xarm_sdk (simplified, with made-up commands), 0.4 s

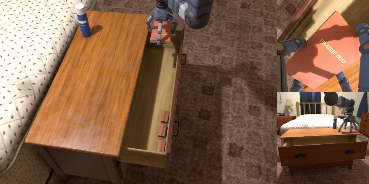R 236 -82 247, 0 0 -100, 82 57 1, 90, tips 0 -55 147, 91 0 145, 0 51 146, -91 0 145. Base. Camera -480 729 1158, 46 -40 -80, -70 -71 -5
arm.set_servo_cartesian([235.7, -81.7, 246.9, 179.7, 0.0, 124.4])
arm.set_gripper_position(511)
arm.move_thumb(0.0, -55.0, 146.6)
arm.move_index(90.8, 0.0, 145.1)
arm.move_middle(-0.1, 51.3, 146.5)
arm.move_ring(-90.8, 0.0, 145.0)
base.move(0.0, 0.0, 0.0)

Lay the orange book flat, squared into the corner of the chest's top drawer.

arm.set_servo_cartesian([233.2, -90.2, 247.0, 180.0, 0.2, 124.9])
arm.set_gripper_position(427)
arm.move_thumb(0.0, -29.5, 141.5)
arm.move_index(91.4, 0.0, 144.6)
arm.move_middle(-0.1, 16.2, 136.5)
arm.move_ring(-91.4, 0.0, 144.6)
base.move(-0.1, -0.1, 0.0)
